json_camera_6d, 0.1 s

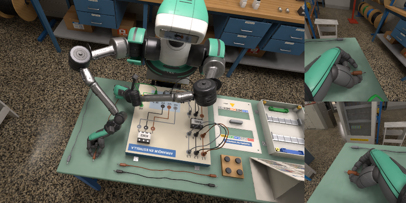R -276 252 843, -14 97 20, -99 -14 0, 1, tips 16 35 124, 16 58 125, 7 45 65, -10 41 59, -21 41 53. L -172 -87 1058, 6 -21 98, 99 15 -3, 11, tips 15 -28 125, 15 -65 125, 7 -44 74, -10 -40 66, -22 -39 59. Base. Camera 875, 7 -55 -83
{"right": {"position": [-0.276, 0.252, 0.843], "rotation": [-0.031, 0.199, -0.980, -0.990, -0.140, 0.003], "gripper": 0.001, "thumb": [0.016, 0.035, 0.124], "index": [0.016, 0.058, 0.125], "middle": [0.007, 0.045, 0.065], "ring": [-0.010, 0.041, 0.059], "little": [-0.021, 0.041, 0.053]}, "left": {"position": [-0.172, -0.087, 1.058], "rotation": [0.142, -0.965, -0.219, 0.988, 0.151, -0.027], "gripper": 0.011, "thumb": [0.015, -0.028, 0.125], "index": [0.015, -0.065, 0.125], "middle": [0.007, -0.044, 0.074], "ring": [-0.010, -0.040, 0.066], "little": [-0.022, -0.039, 0.059]}, "base": [0.000, 0.000, 0.000]}

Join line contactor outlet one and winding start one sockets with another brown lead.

{"right": {"position": [-0.276, 0.252, 0.843], "rotation": [-0.031, 0.198, -0.980, -0.990, -0.140, 0.002], "gripper": 0.000, "thumb": [0.016, 0.040, 0.122], "index": [0.016, 0.053, 0.124], "middle": [0.006, 0.045, 0.065], "ring": [-0.010, 0.041, 0.059], "little": [-0.021, 0.041, 0.053]}, "left": {"position": [-0.176, -0.083, 1.067], "rotation": [0.142, -0.966, -0.218, 0.988, 0.151, -0.025], "gripper": 0.011, "thumb": [0.015, -0.028, 0.125], "index": [0.015, -0.065, 0.125], "middle": [0.006, -0.044, 0.073], "ring": [-0.010, -0.040, 0.066], "little": [-0.021, -0.039, 0.059]}, "base": [0.000, 0.000, 0.000]}
